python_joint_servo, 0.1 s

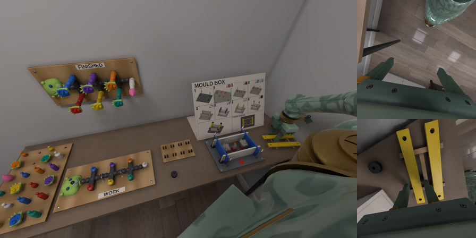R joints 86 99 -124 68 128 -59 -82, 193 -720 25, 0 0 -100, -85 53 0, 36. L joints 14 117 -46 135 98 -51 130, 252 436 130, 1 -2 -100, -99 13 -2, 110. Torso joints 341. Base. Head -36 44. Camera 131 -48 581, 58 -42 -70, -59 -81 0
right.servo_j([1.508, 1.732, -2.168, 1.189, 2.227, -1.026, -1.426])
right.gripper.move(0.036)
left.servo_j([0.238, 2.044, -0.805, 2.358, 1.706, -0.882, 2.265])
left.gripper.move(0.110)
torso.move(0.341)
base.move(0.000, 0.000, 0.000)
head.move(-0.625, 0.772)

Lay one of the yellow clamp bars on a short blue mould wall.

right.servo_j([1.506, 1.725, -2.179, 1.185, 2.234, -1.012, -1.434])
